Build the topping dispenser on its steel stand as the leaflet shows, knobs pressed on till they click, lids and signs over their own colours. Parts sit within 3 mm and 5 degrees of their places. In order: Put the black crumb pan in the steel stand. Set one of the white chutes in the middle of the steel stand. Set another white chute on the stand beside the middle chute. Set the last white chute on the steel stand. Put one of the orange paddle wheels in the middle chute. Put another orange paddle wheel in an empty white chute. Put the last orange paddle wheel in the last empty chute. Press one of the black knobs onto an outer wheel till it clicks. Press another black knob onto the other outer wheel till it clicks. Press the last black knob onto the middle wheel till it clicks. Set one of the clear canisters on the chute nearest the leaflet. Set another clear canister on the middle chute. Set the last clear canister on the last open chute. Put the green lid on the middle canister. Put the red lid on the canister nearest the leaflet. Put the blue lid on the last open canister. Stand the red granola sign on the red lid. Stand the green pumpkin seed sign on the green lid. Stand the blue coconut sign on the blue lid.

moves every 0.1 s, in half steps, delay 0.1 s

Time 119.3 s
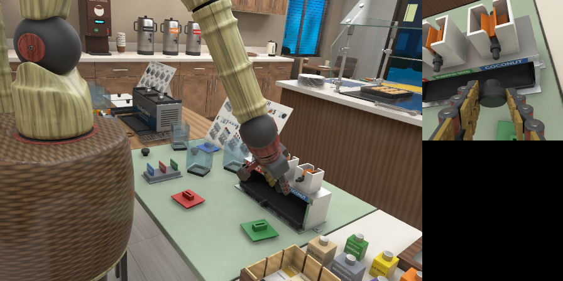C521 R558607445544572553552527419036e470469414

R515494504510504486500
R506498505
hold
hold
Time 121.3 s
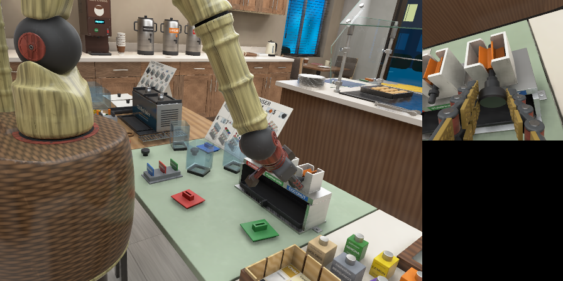C521 R567606449554562557553528420036e472475414

R497494499
R492496496
R488496494
R488496494
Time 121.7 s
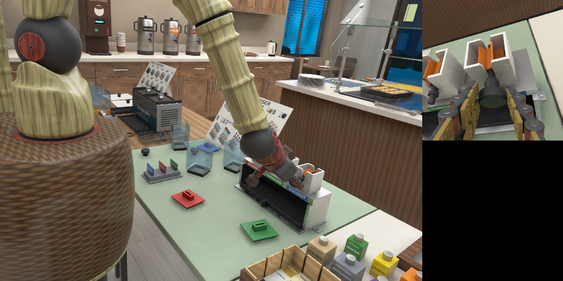C521 R567606449554562557553528420036e472475414

R494494499
R502496503
hold
hold
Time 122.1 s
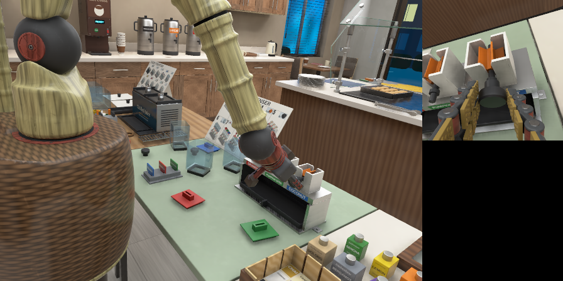C521 R567606449554562557553528420036e472474414

hold
hold
hold
hold
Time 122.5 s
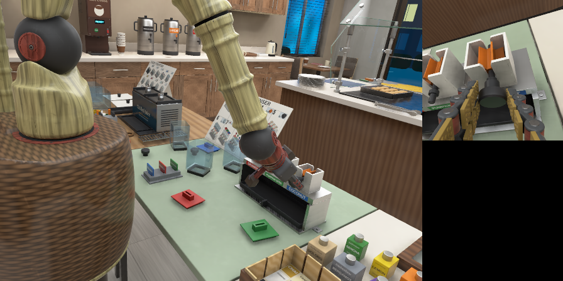C521 R567606449554562557553528420036e472474414

R498496501500500500524
hold
hold
hold
hold
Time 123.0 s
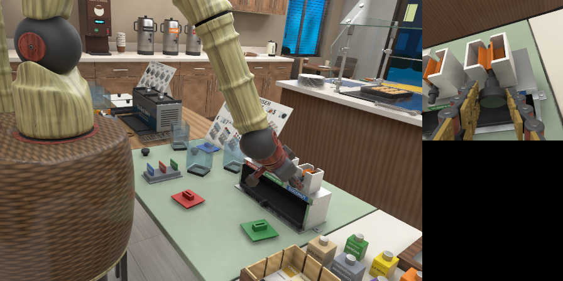C521 R567606449554562557553528420036e472474414

hold
hold
hold
R494496499
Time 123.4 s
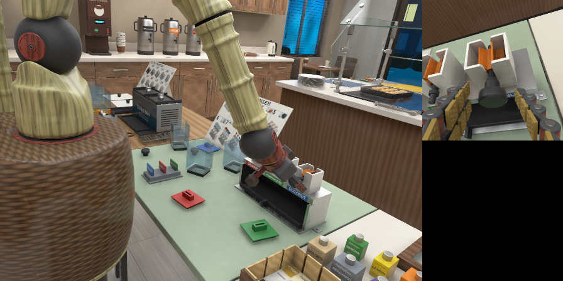C521 R567606449554562557553528420060e472474414

R479486490
R460476484501500504500
R437470511502504518500
R425474554504508531500
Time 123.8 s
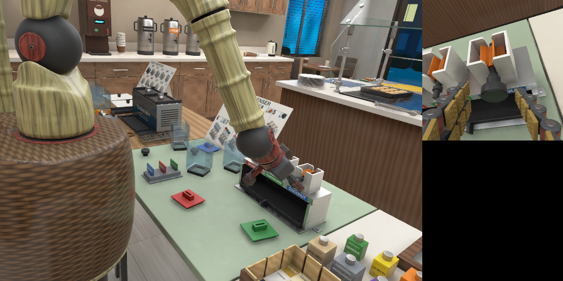C521 R564604447554562557552528420060e470472414

R425484595504510541500
R429490616505510545500
R432492624504512548500
R432494624503514551500
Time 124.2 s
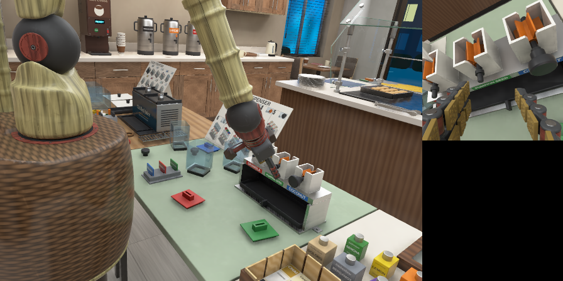C521 R551600460543571556540540418060e466460422

R430492624501514550500
R430492624500514549500
R430492624500514549500
R431492625500516549500
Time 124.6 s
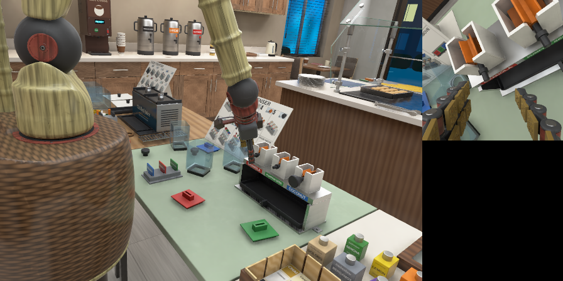C521 R537599488520583553512551415060e471451437

R431492625497516548500
R431492625494516548500
R430492624494516548500
R430492624491516547500
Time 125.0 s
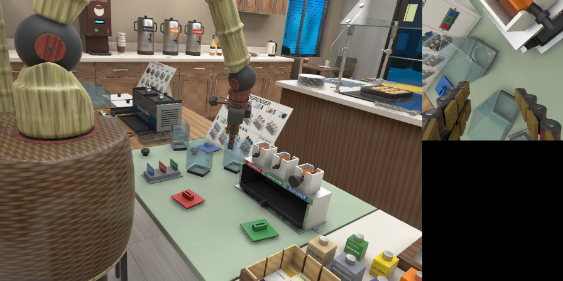C521 R525598510501587550489550414060e476448454

R431494622491516547500
R434496623490518546500
R433506621487518545500
R433516621487516545500
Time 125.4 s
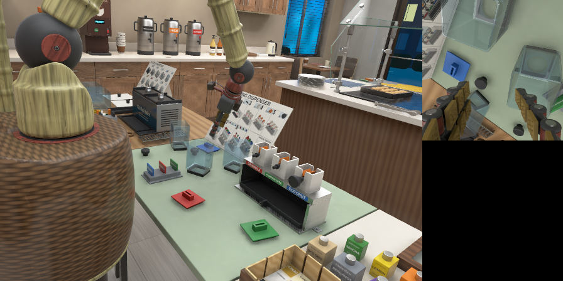C521 R510598539476586545461534414060e477452470

R437538616486516543500
R443556607487514541500
R452580586488512532500
R465594563491510523500
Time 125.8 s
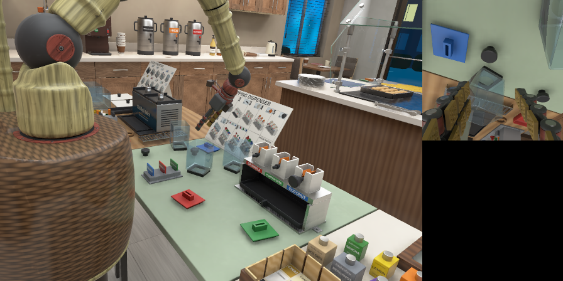C521 R498605563456581539445510417060e480468487

R478590535497506514500
R490570517502504506500
R497544502
R499524498
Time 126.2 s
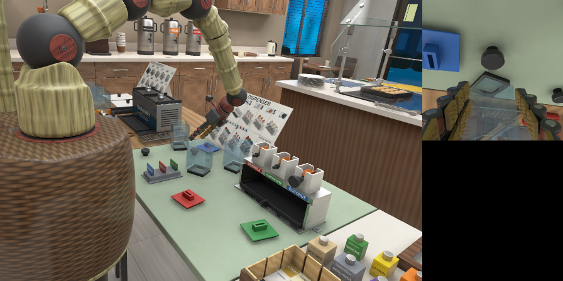C521 R493623572448577537442500419060e483487496

R499508498
R499502498
hold
hold
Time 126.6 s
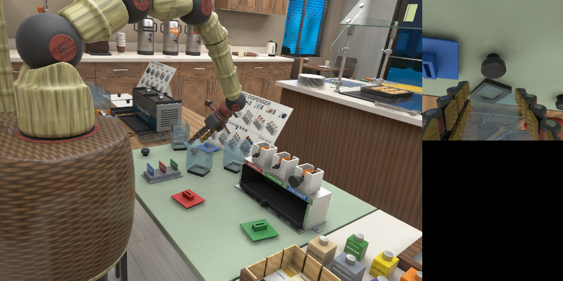C521 R493626572448577538441500419060e483490497

hold
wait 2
R501496494
hold
hold
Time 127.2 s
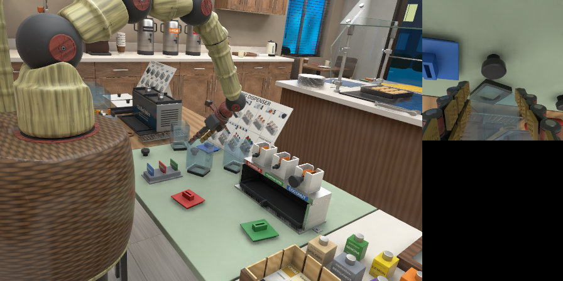C521 R493627572448577538441500419060e483490497

hold
R498522497498500501500
R497548495
R495560493
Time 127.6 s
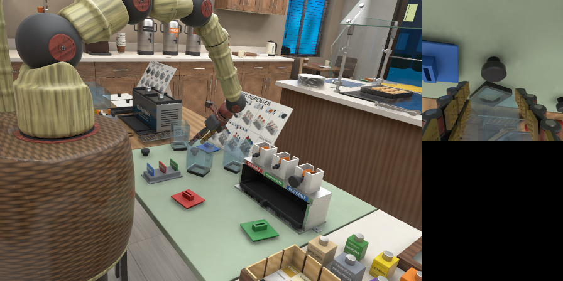C521 R493630572448577537441499419060e483492497

R499546498
R501524497
R499506496
hold
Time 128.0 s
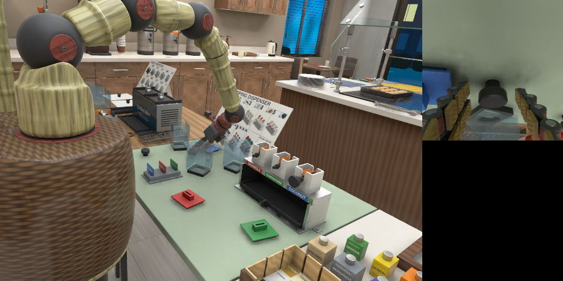C521 R493639572448577537441499419060e485501499

hold
R499496498500502500468
hold
hold
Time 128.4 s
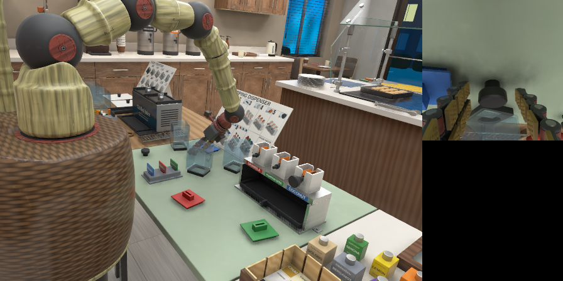C521 R493638572448577538440499420060e485500498

hold
hold
hold
hold
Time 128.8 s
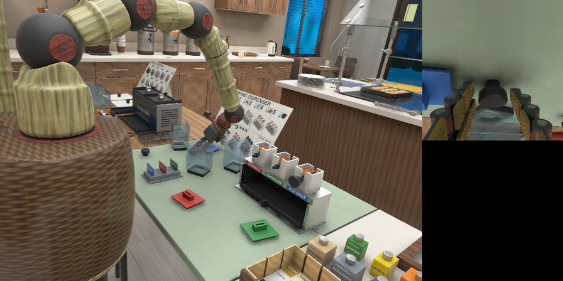C521 R493638572448577538440499420043e485500498

hold
hold
hold
R499492496
R499468496
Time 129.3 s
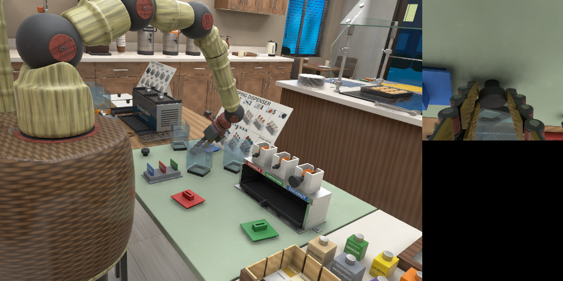C521 R493638572448577538440499420036e485500498

R503438493503498498490
R508402483507496493500
R512384465508496487500
R524384443513494477500
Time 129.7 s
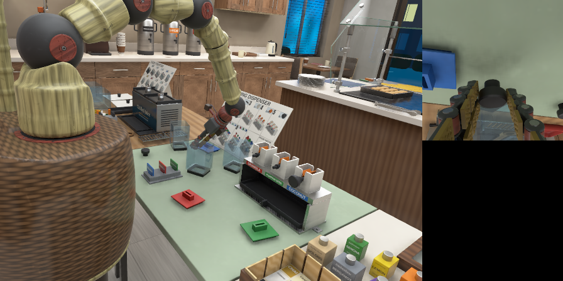C521 R493628570450577539441503419036e483490496

R533398424519490468500
R542420406525488459500
R548438394528486452500
R550460386525486449500
